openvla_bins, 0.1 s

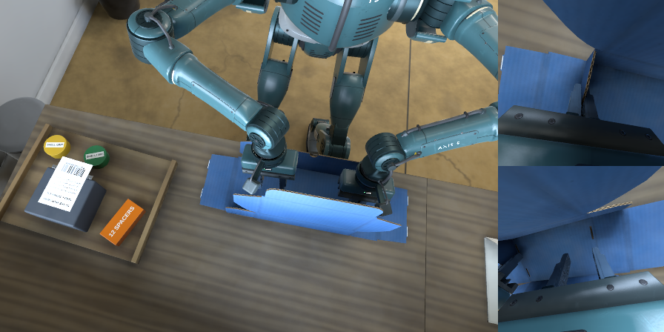R 51 43 793, 8 54 84, -97 -14 18, 42. L 250 110 832, -9 66 75, -98 -18 5, 3. Base. Camera 828, 2 -36 -93

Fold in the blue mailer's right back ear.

121 123 125 124 137 120 83 128 128 128 128 128 128 11 128 128 128
